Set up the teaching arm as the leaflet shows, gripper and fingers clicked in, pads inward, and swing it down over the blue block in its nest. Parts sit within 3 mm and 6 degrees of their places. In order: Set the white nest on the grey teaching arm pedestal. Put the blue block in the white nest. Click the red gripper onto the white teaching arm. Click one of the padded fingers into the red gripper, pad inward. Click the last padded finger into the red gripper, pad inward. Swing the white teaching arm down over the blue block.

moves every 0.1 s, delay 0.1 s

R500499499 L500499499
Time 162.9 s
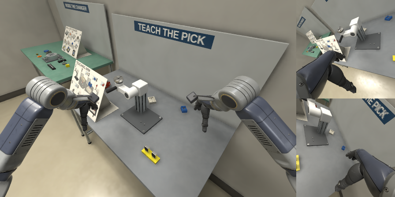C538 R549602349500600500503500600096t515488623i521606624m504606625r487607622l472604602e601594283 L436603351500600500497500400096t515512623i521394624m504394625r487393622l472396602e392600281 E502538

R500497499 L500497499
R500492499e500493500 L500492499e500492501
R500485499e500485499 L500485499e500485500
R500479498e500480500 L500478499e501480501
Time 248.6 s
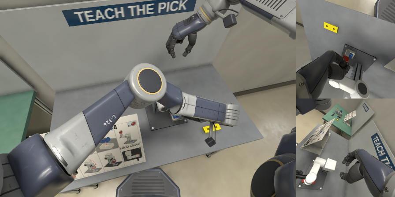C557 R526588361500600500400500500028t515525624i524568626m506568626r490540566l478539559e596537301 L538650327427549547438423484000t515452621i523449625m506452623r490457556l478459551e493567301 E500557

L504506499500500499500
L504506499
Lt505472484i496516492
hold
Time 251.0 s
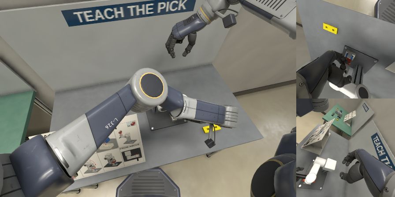C557 R526588361500600500400500500028t515525624i524568626m506568626r490540566l478539559e595537301 L539652326427550547438423485039t514481623i525426626m506426626r490460566l479461560e493568300 E500557

L501498497t501499501
L502497496
L504496496t501498501i499501500m501501499
L508493493
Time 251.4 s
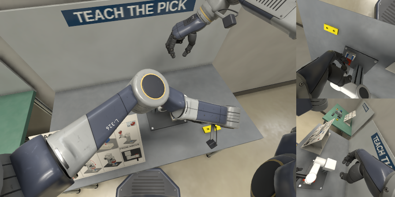C557 R526588361500600500400500500028t515525624i524568626m506568626r490540566l478539559e595537301 L540651325427550547438423485038t515480624i524427626m506427626r490460566l479461560e494568300 E500557

L512490490t500499500
L513488488
L511486486
L500484483
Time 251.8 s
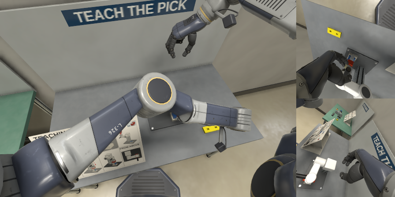C557 R526589361500600500400500500028t515525624i524568626m506568626r490540566l478539559e595537301 L546647321427550547438423485036t515478624i523428626m507428625r490460566l479461560e497568296 E500557

L485482480
L472479478e481477521
L464477476e477473522
Re499500501 L461478476e477476519
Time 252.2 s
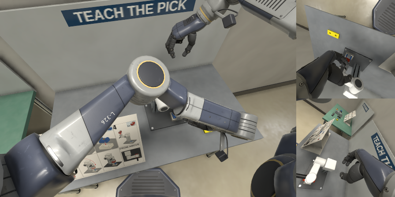C557 R526589361500600500400500500028t515525624i524568626m506568626r490540566l478539559e595537301 L536638311428550547437424485036t515479624i523428626m507428625r490460566l479461560e491557303 E500557

L463480476e479479515
L471484481
L480489487
L489495492
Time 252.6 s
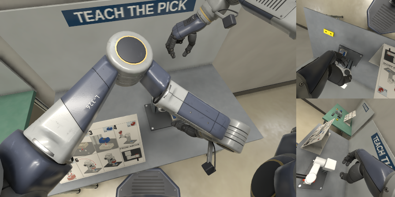C557 R526589361500600500400500500028t515525624i524568626m506568626r490540566l478539559e595537301 L524631303428550547437424485036t515479624i523428626m507428625r490460566l479461560e484550309 E500557

hold
L499499499
hold
hold
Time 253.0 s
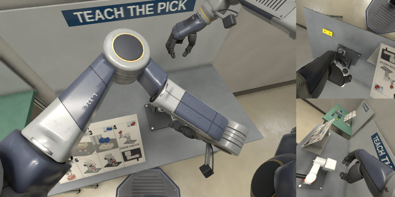C557 R526589361500600500400500500028t515525624i524568626m506568626r490540566l478539559e595537301 L523630303427550547438423485036t515479624i523428626m507428625r490460566l479461560e483550309 E500557

hold
hold
hold
hold
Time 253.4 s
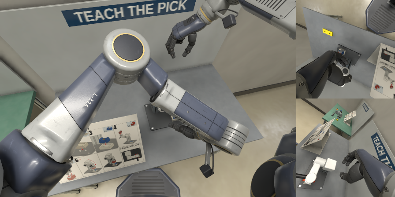C557 R526589361500600500400500500028t515525624i524568626m506568626r490540566l478539559e595537301 L523630303427550547438423485036t515479624i523428626m507428625r490460566l479461560e483550309 E500557

hold
hold
hold
hold
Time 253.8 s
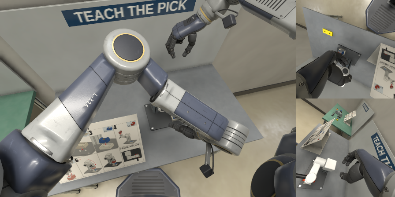C557 R526589361500600500400500500028t515525624i524568626m506568626r490540566l478539559e595537301 L523630303427550547438423485036t515479624i523428626m507428625r490460566l479461560e483550309 E500557

done
